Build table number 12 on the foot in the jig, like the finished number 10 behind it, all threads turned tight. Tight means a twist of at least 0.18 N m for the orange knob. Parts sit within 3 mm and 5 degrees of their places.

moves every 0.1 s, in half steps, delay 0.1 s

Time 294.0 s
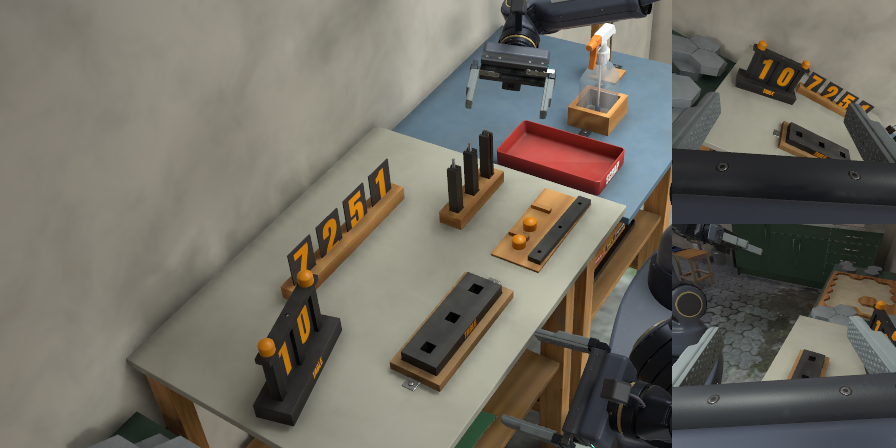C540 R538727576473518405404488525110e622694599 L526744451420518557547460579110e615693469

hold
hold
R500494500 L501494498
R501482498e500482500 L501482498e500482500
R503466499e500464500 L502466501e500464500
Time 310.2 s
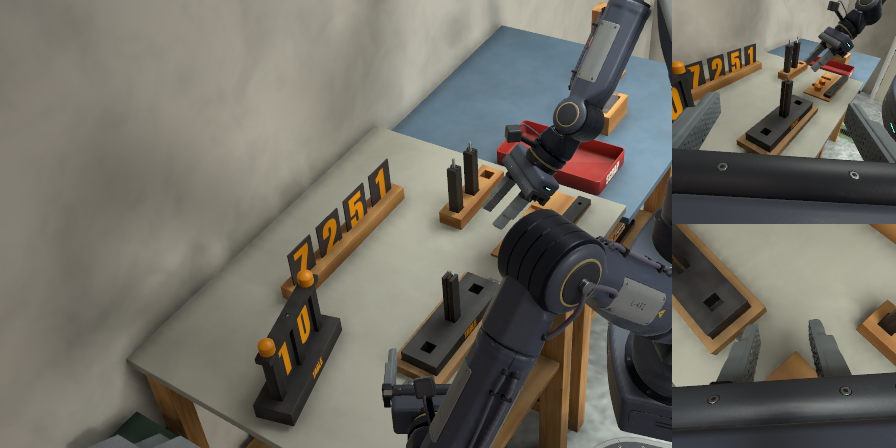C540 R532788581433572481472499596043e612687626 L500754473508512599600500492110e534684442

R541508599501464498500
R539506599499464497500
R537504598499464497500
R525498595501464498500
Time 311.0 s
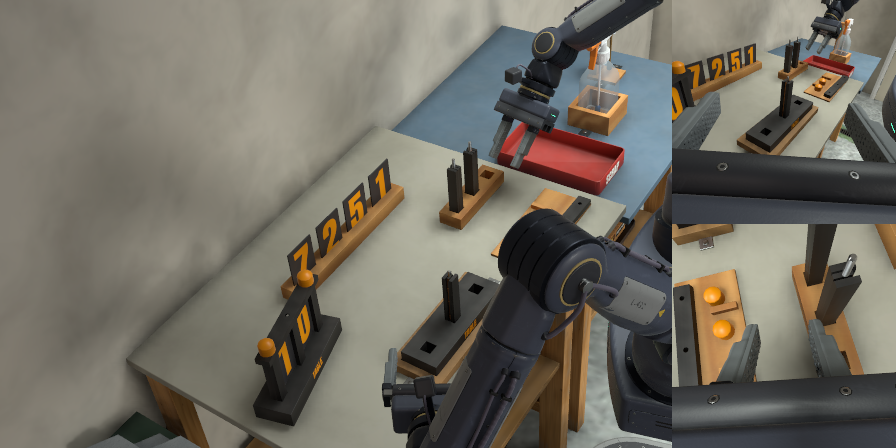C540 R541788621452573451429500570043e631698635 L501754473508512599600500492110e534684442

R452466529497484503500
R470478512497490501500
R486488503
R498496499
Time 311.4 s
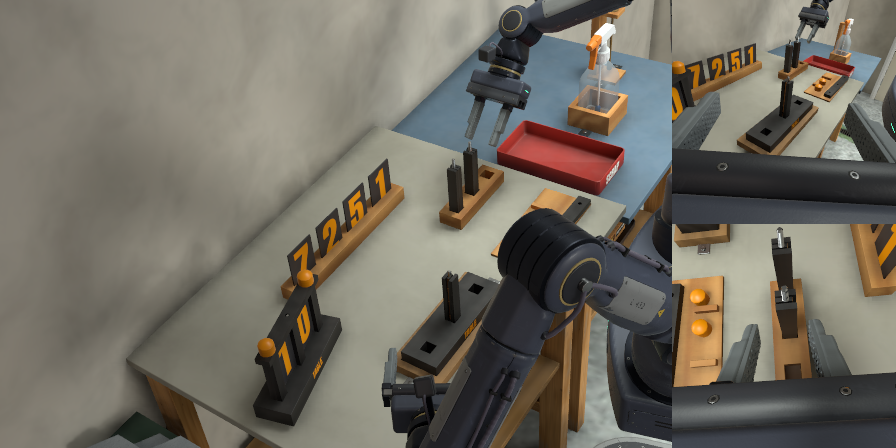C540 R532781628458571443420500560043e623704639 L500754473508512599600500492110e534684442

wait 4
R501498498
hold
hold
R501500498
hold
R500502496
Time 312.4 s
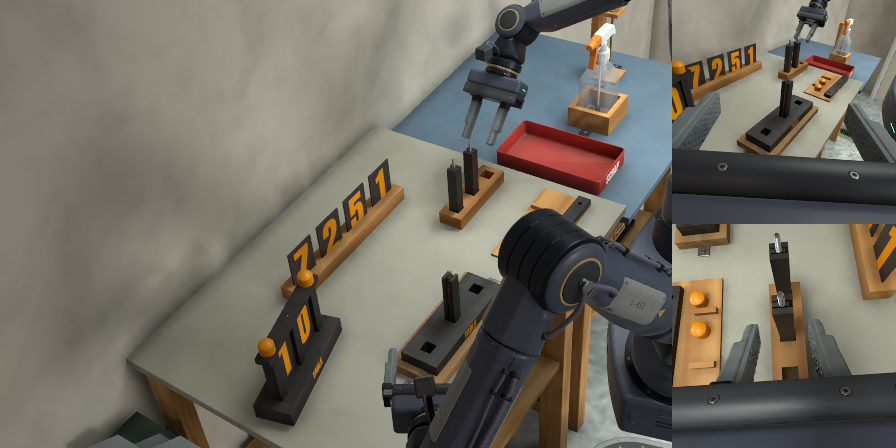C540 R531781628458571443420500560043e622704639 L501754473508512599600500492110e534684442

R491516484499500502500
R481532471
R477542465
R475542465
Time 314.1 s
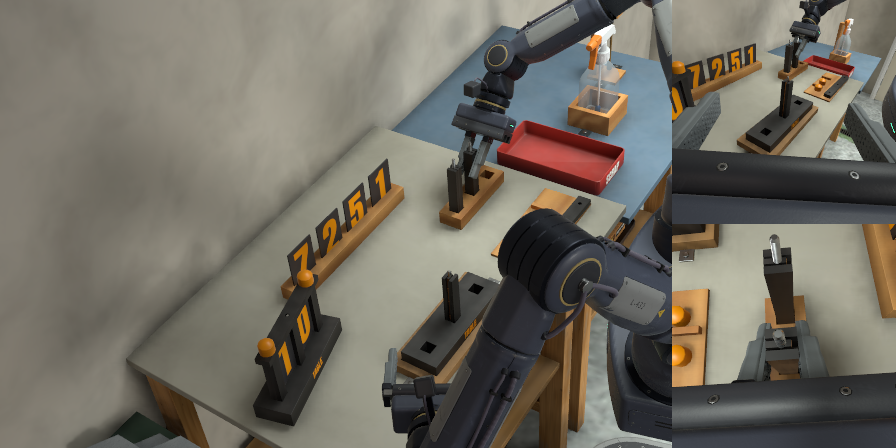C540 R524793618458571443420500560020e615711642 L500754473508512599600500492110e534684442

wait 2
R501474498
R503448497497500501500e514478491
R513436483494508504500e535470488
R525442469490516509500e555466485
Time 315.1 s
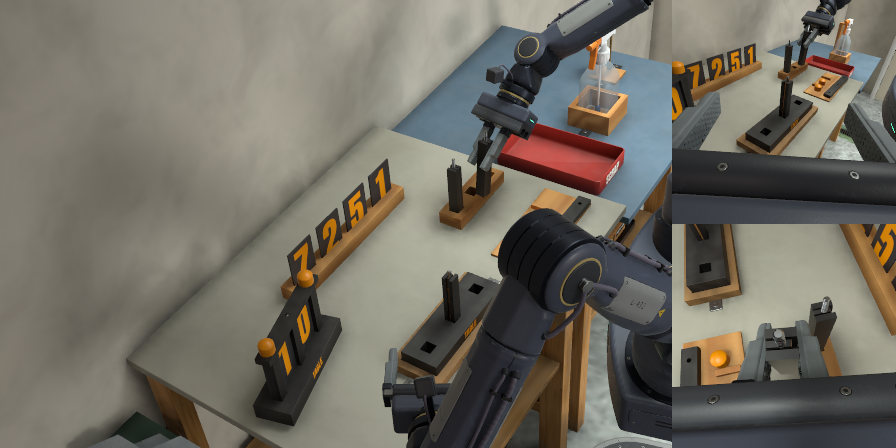C540 R529780605442562447432500573020e628701637 L501754473508512599600500492110e534684442

R488496392501526498500
R487498394501528496500
R488498397501528496500
R490496398501528496500
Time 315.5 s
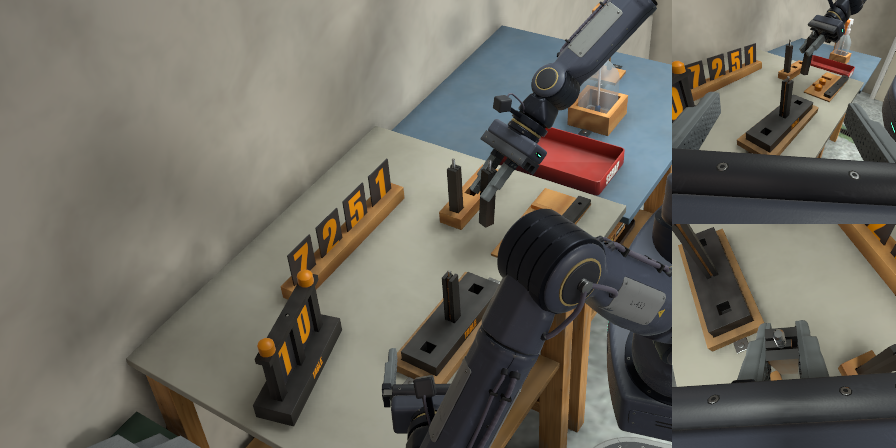C540 R526779583434563459448501585020e623694633 L500754473508512599600500492110e534684442

R489496395501528498500
R487496399503528499500e388474451
R488496397501528496500e376478437
R488494397501528496500
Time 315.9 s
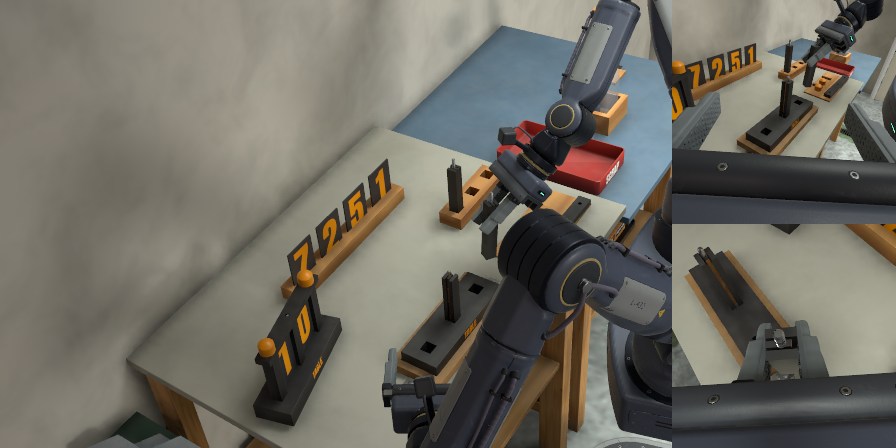C540 R524779561429565473466501594020e603688625 L500754473508512599600500492110e534684442

R491496396501528496500
R489496395503528497500
R488496397503528497500
R486496398501530496500
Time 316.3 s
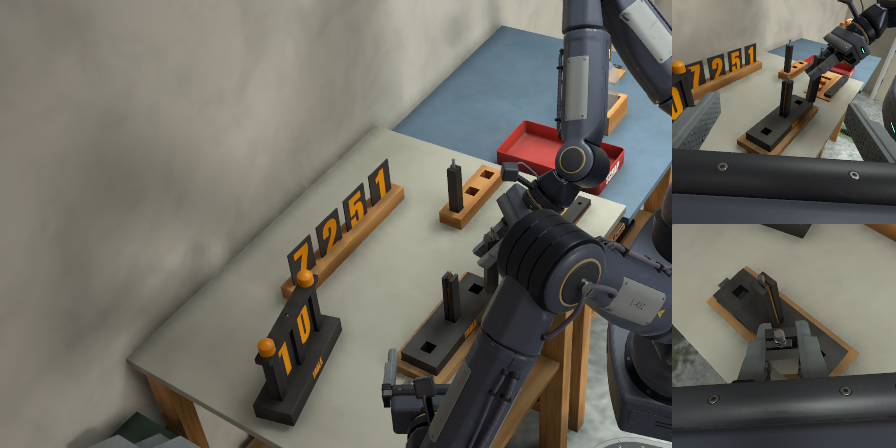C540 R522778540427567489486501599020e577688608 L500754473508512599600500492110e534684442

R479496410501534498500
R469496424501536498500
R461496444501536498500
R455496466501536498500
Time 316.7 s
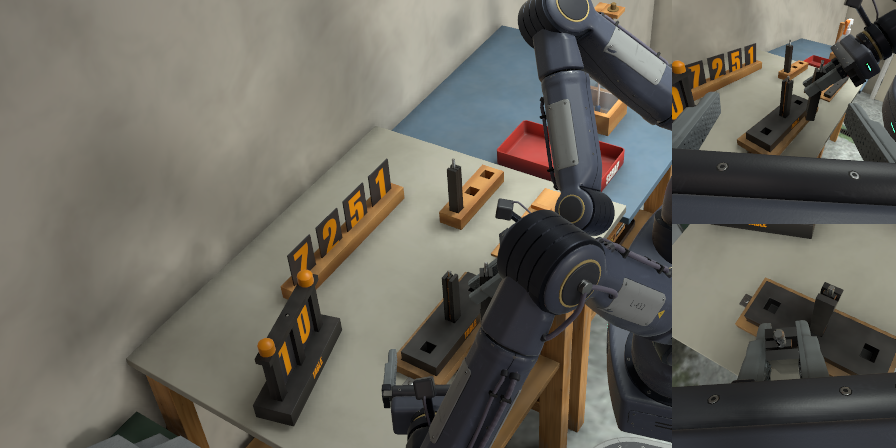C540 R516778522428569507510500599020e560691584 L500754473508512599600500492110e534684442

R449498487500538500500
R445498503500538500500
R441498514498538499500e476530474
R439498519498536499500
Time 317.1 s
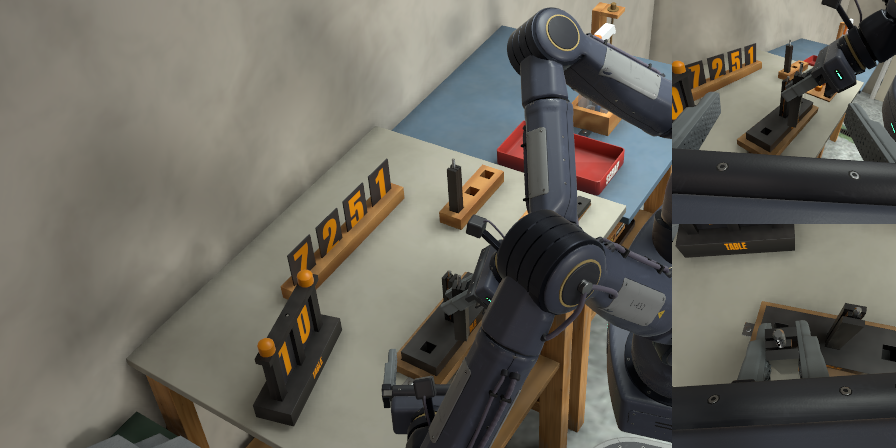C540 R505778519434570527537500593020e554696571 L500754473508512599600500492110e534684442

R443502521500536500500
R451506516500530500500
R470520510500520500500
R489532506
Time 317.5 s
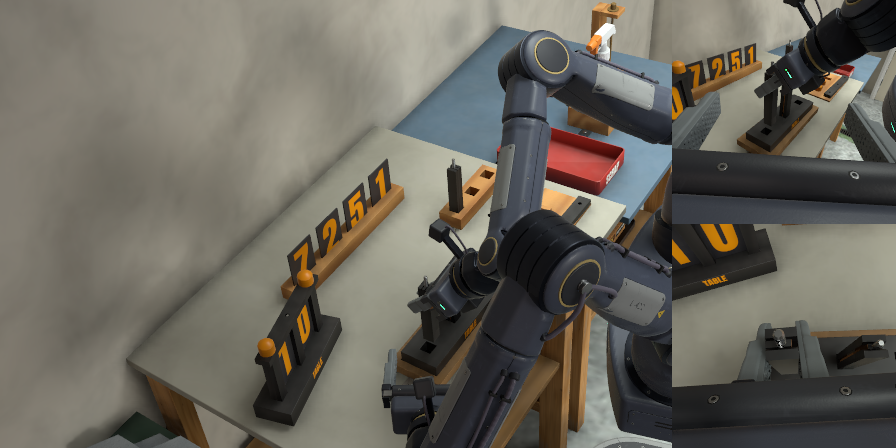C540 R494779523442571541558500582020e550702566 L500754473508512599600500492110e534684442

R499530502
R502518501499500502500
hold
hold
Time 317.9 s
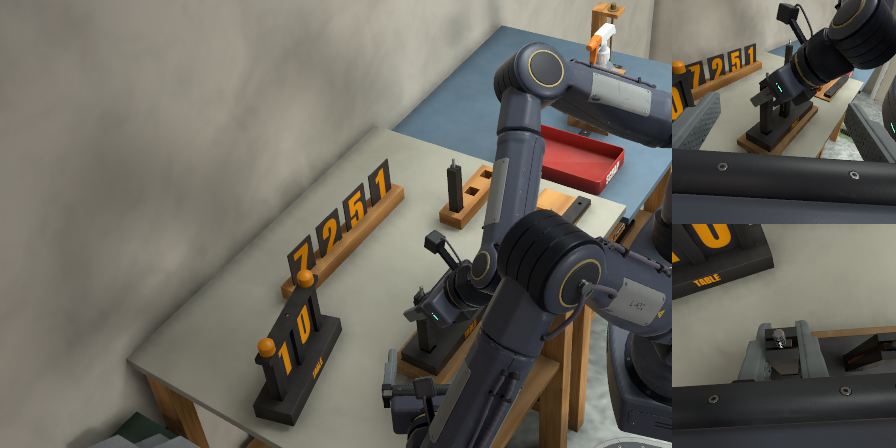C540 R493785523443570542559500580020e548706564 L500754473508512599600500492110e534684442

hold
hold
R504498501
hold
hold
R504498501
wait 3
R503500503
R503502503
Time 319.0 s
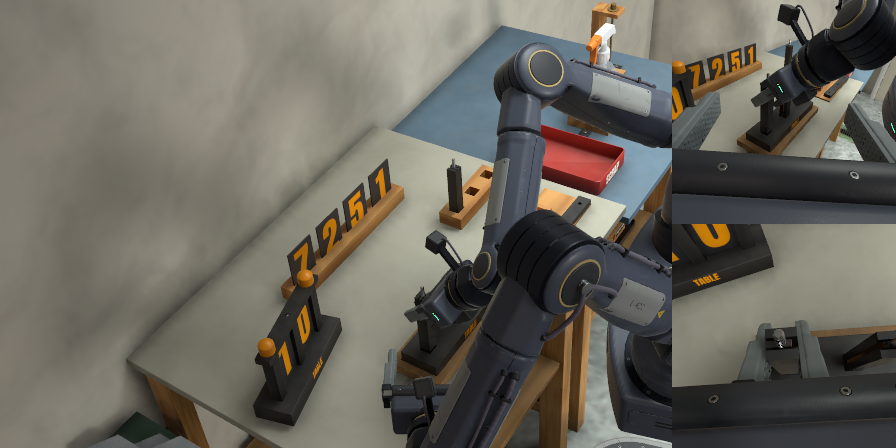C540 R493785523443570542559500581020e548706564 L500754473508512599600500492110e534684442

R502506501
R502510501
R502512501
R504510501
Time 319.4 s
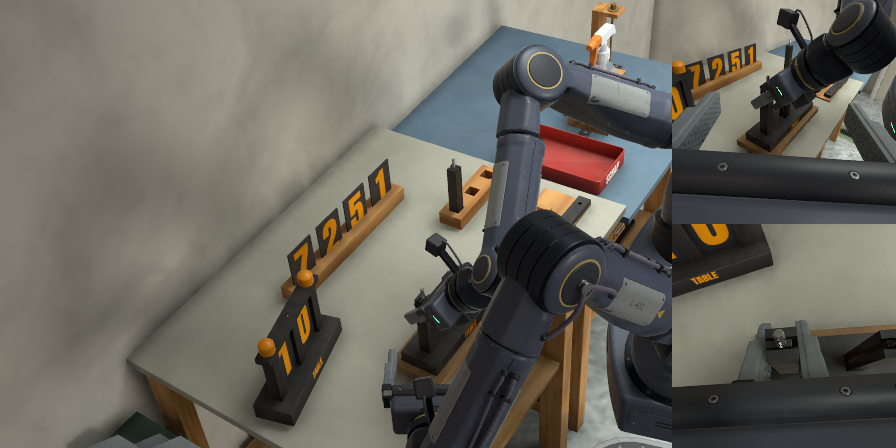C540 R493787523443570542559500580020e547706564 L500754473508512599600500492110e534684442

R504510501
R504510501501500498500
R504512501
R504512501
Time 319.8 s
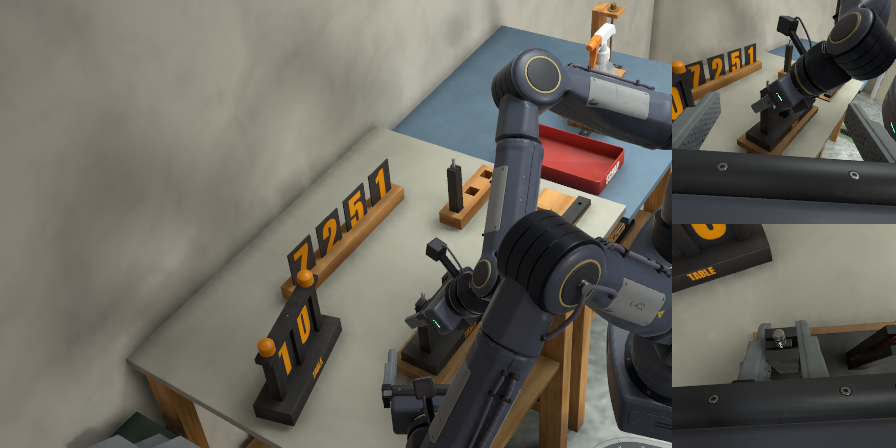C540 R493789523443571542559500580020e547708563 L500754473508512599600500492110e534684442

R504510501
R504508501
hold
hold
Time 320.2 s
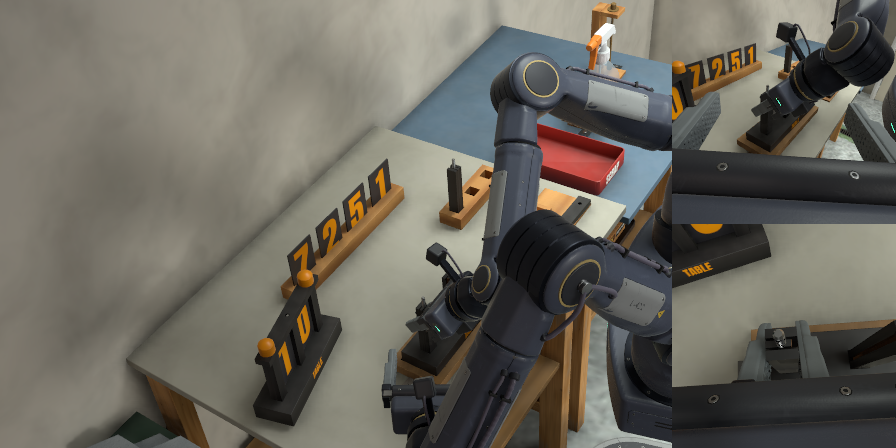C540 R493791523443571542559500580020e546709563 L500754473508512599600500492110e534684442

R502500501500500500523
hold
hold
hold
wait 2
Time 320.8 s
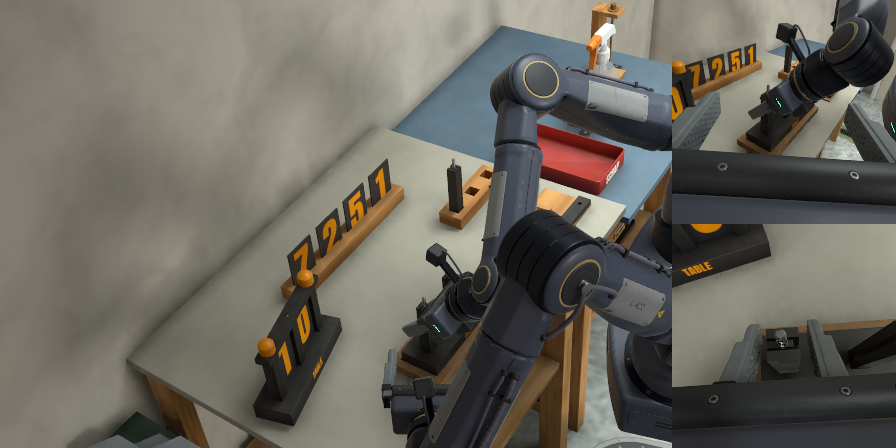C540 R493791523443571542559500580043e546709563 L500754473508512599600500492110e534684442

R504494500
R516480491
R531464482
R542448473
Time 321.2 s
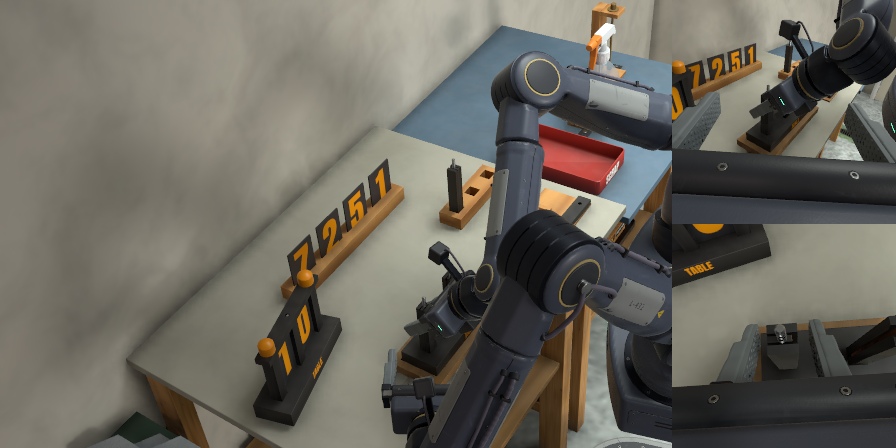C540 R495789522443571542559500581043e546708562 L500754473508512599600500492110e534684442

R551438474
R560438500
R565442531e530454539
R565448559e535454560
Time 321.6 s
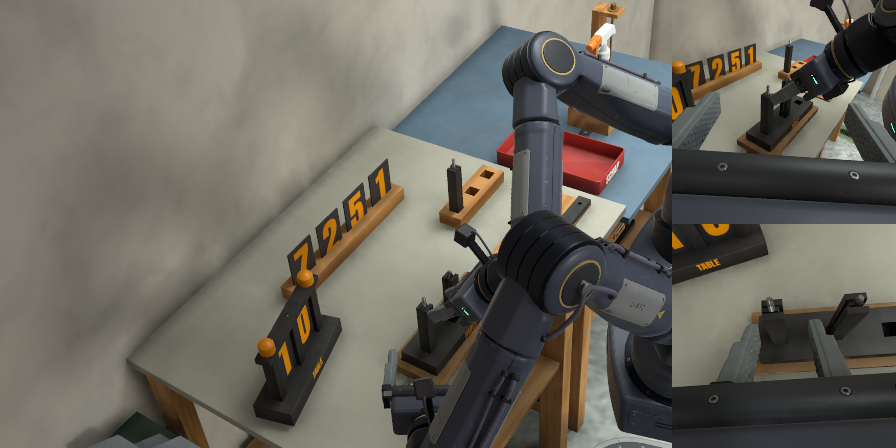C540 R506777520443571542559500581043e551700562 L500754473508512599600500492110e534684442

R565454572e541452567
R563460582e549452574
R558466589e554456577
R549476596e558462578
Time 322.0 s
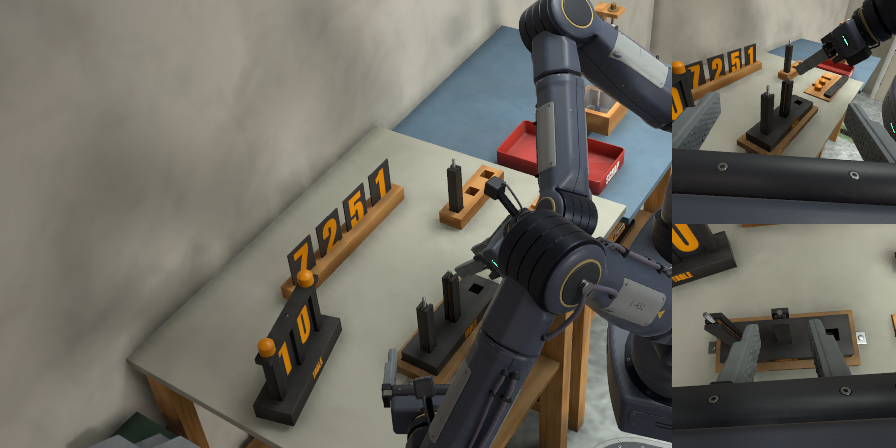C540 R518768534443571542559500581043e559690576 L500754473508512599600500492110e534684442

R541486599e564468580
R530498601e565476576
R522506605e566482574
R515514606e563488569
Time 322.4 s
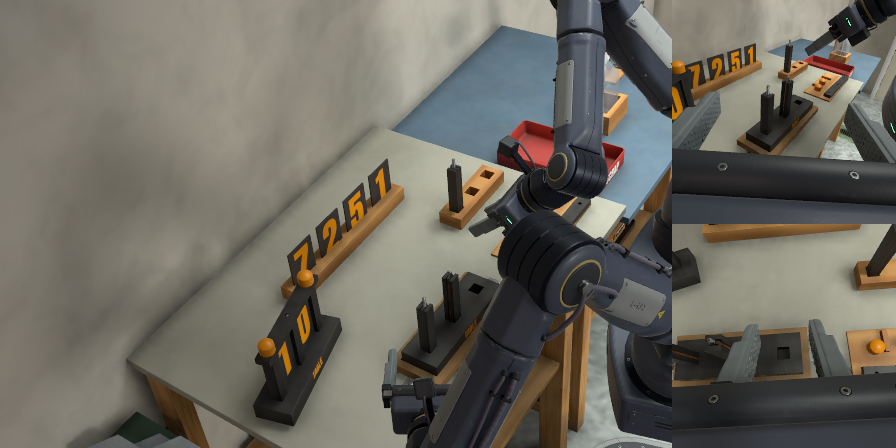C540 R525766555443571542559500581043e572683592 L500754473508512599600500492110e534684442

R509518606e562494562
R504522607e561498558
R503524604
R503528604
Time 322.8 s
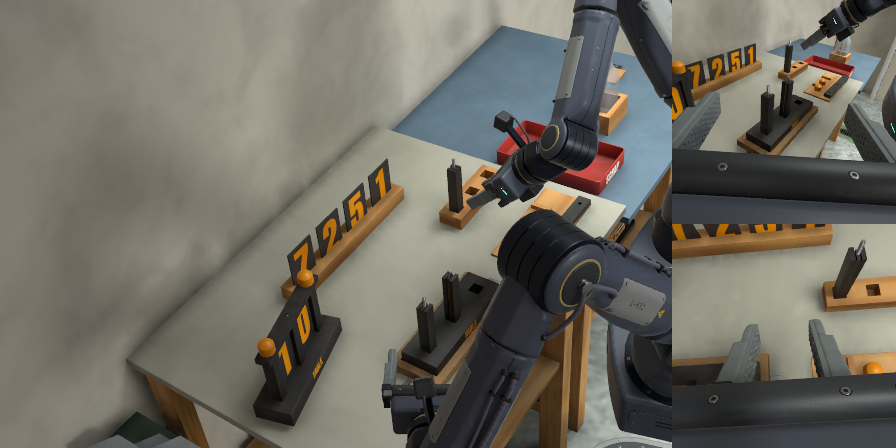C540 R525770577443571542559500580043e585681606 L500754473508512599600500492110e534684442

R501530599
R497532597
R496532588
R496526571
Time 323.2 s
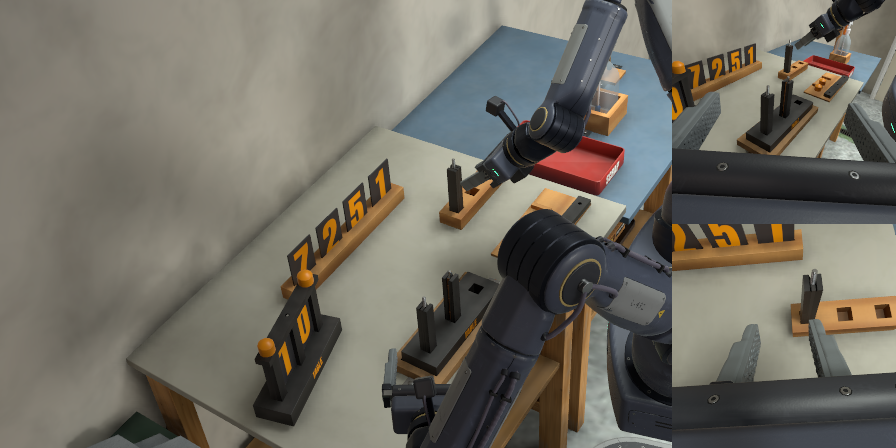C540 R524777597443571542559500580043e595682615 L500754473508512599600500492110e534684442

R498518551
R498508527
hold
R502500501
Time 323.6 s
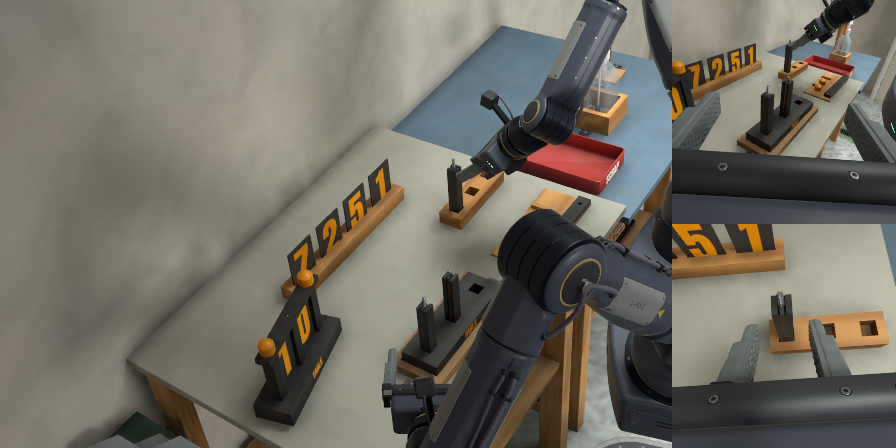C540 R523781606443571542559500581043e599684619 L500754473508512599600500492110e534684442

hold
R500502500
R488516508
R476532519
R469542525
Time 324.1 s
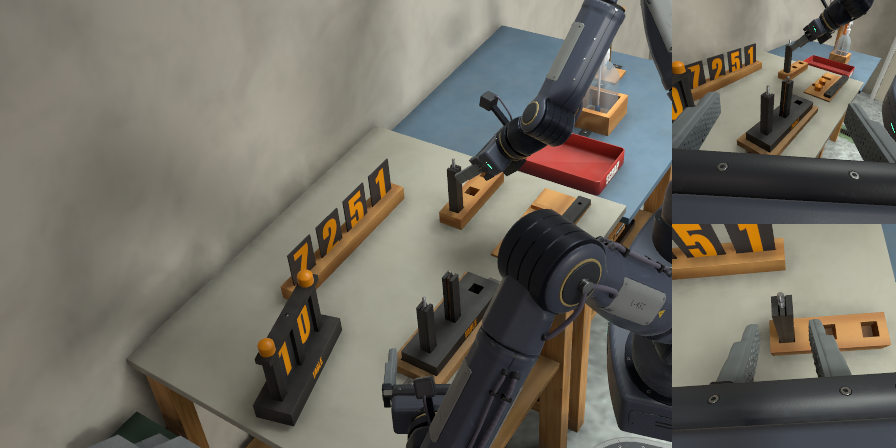C540 R522782607443571542559500581043e597685620 L501754473508512599600500492110e534684442

R468544526499502502500e467550530
R472538523
R478532519
R488518510
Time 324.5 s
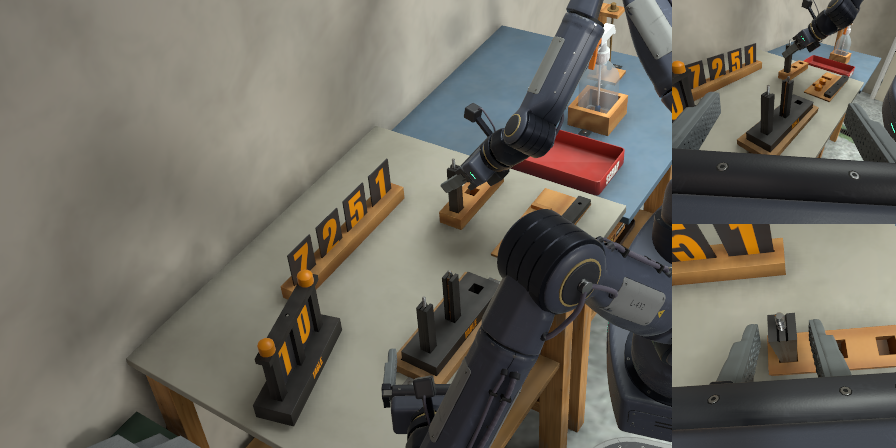C540 R516791612443570543560500580043e590695625 L500754473508512599600500492110e534684442

hold
R502498501
R502498501500500500460
R502498501500500500460
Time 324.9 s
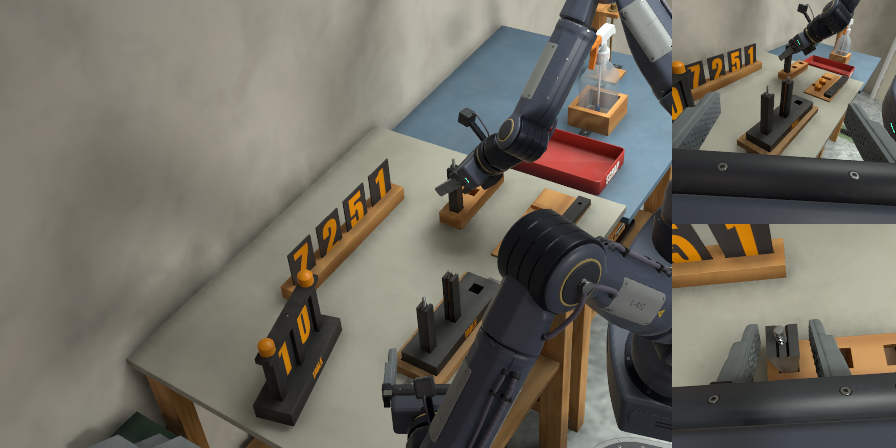C540 R514793613443570543560500580043e589697626 L500754473508512599600500492110e534684442

R502498501500500500460
hold
R503498499500500500473
hold
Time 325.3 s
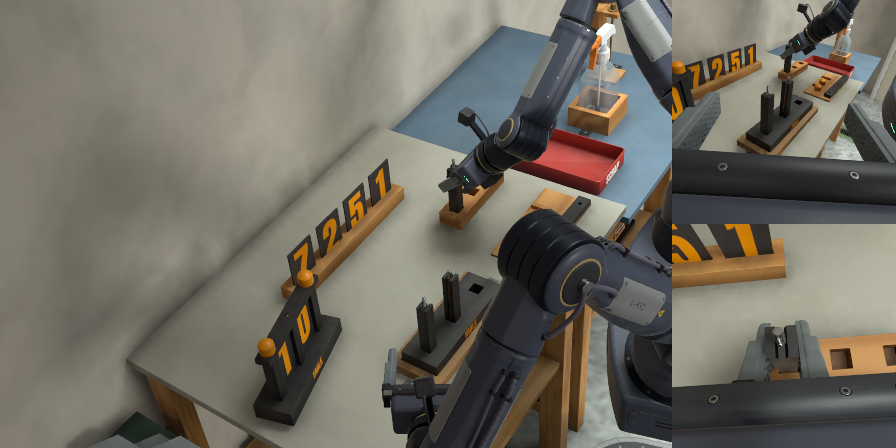C540 R514793613443570543560500580020e589697626 L500754473508512599600500492110e534684442

hold
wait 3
R502474501
R501450498500498500500
R501436487500488500500
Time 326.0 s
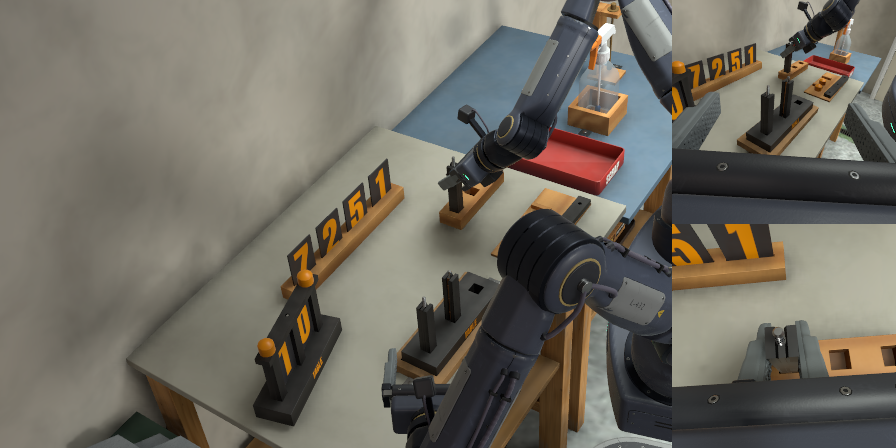C540 R514790613443570543560500580020e589696625 L500754473508512599600500492110e534684442

R502444477500478500500
R501464468500470500500
R501482464500466500500
R502496460498464499500
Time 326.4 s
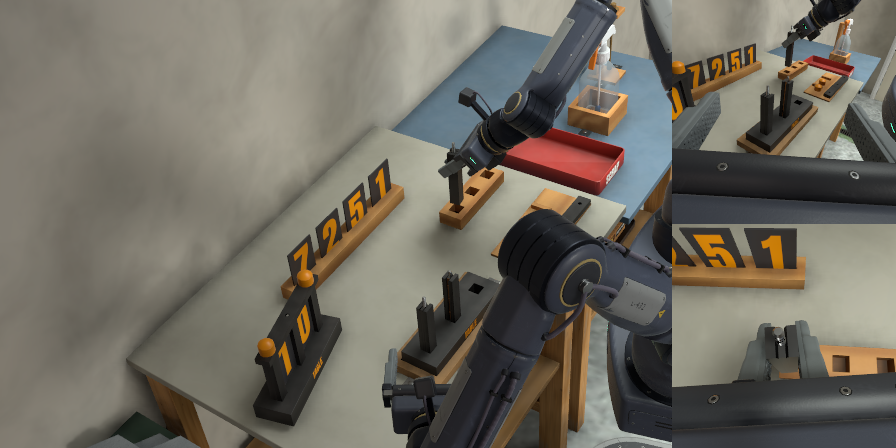C540 R513780608437571533546500589020e598686621 L501754473508512599600500492110e534684442

R503496458499462502500
R503494454499462502500
R502494449500460500500
R501494447500462500500
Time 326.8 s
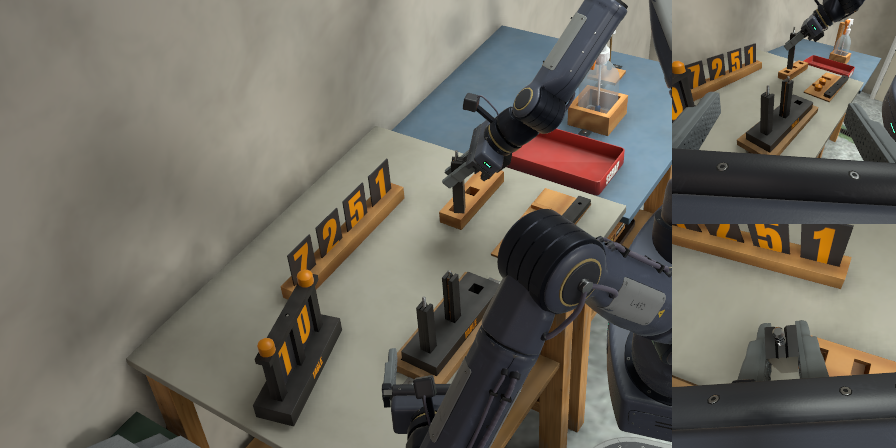C540 R514780599430570515521500598020e602685621 L500754473508512599600500492110e534684442

R503496443500462500500
R504494439499462502500
R505492436497462501500
R506494434498462499500
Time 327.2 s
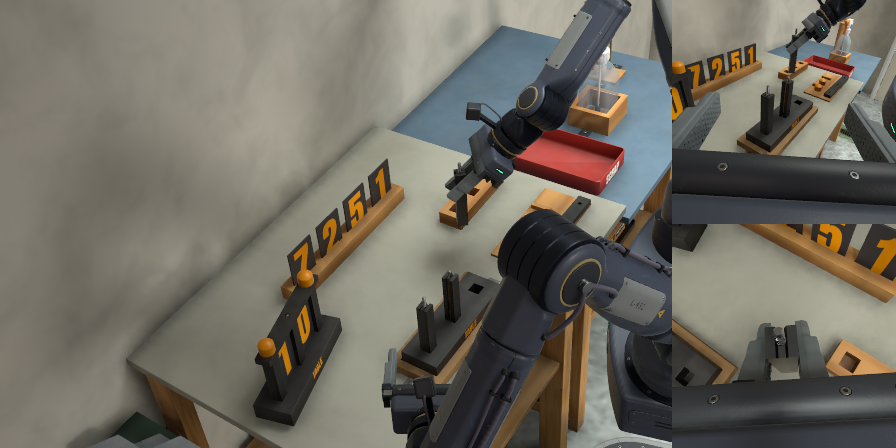C540 R514779587429570495493500600020e604684620 L500754473508512599600500492110e534684442

R505494431500462500500
R506494429499462502500
R508492430499462502500
R507494432500460500500
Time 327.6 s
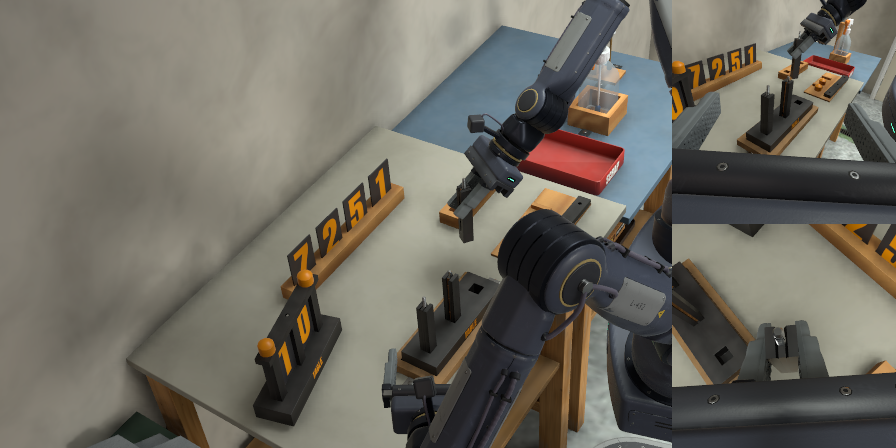C540 R515778573433570476467500594020e602683619 L500754473508512599600500492110e534684442

R507494436500462500500
R508496441500462500500
R508498445500462500500
R507500447500462500500
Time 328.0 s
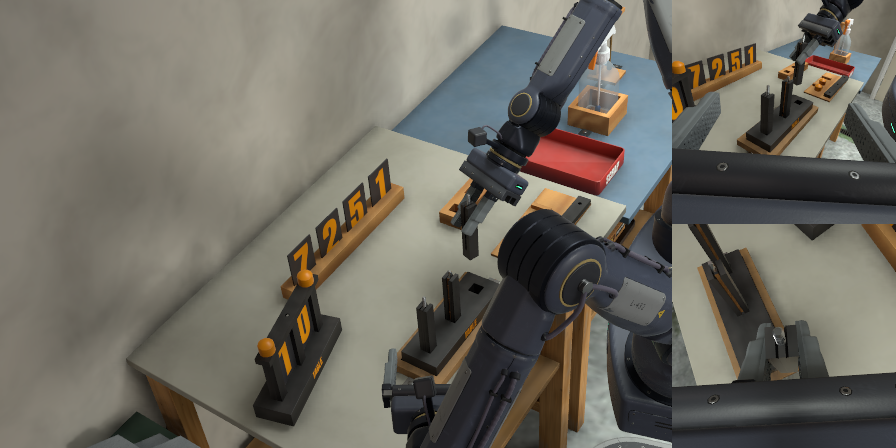C540 R516777560442570459442500582020e598681615 L500754473508512599600500492110e534684442

R506502451500464500500
R508506456501464498500
R508510462501468498500
R507522477500480500500
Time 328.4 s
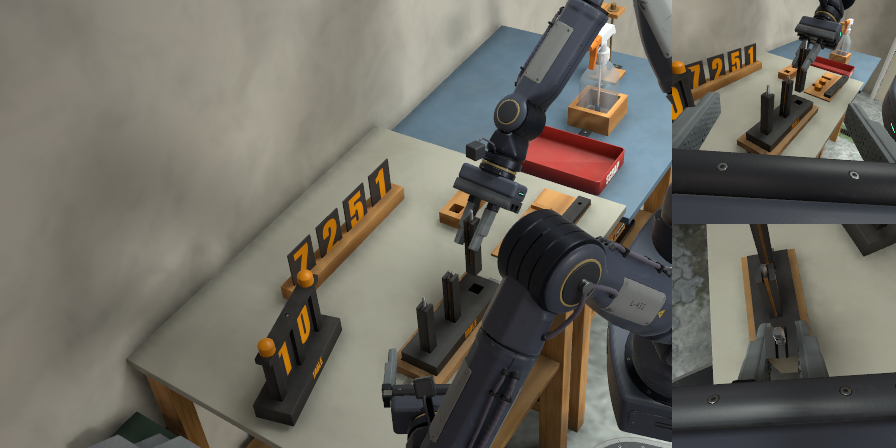C540 R518778550455571446423500564020e592681611 L500754473508512599600500492110e534684442

R504534491
R503530499
R502518501500500500500
R504508501
